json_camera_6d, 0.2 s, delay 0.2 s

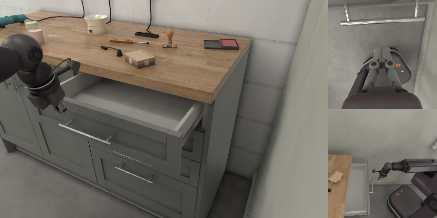R -257 18 616, 13 67 73, 89 25 -39, 0. Camera 1235, 0 -84 -54
{"arm": {"position": [-0.257, 0.018, 0.616], "rotation": [0.441, -0.699, 0.563, 0.888, 0.249, -0.388], "gripper": 0.000}}

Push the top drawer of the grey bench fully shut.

{"arm": {"position": [-0.257, 0.058, 0.641], "rotation": [0.441, -0.699, 0.563, 0.888, 0.249, -0.388], "gripper": 0.000}}
